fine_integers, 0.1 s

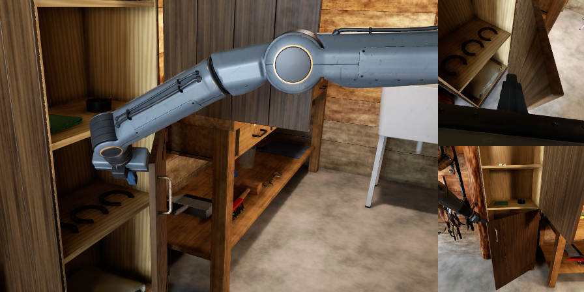R 645 598 840, 68 -26 -69, -36 -93 0, 0. Camera -436 739 1306, 89 -32 -32, -33 -94 3
64463,59792,83980,27167,-5098,11650,0

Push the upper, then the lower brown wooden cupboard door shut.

63828,57888,84008,27055,-5354,11598,40
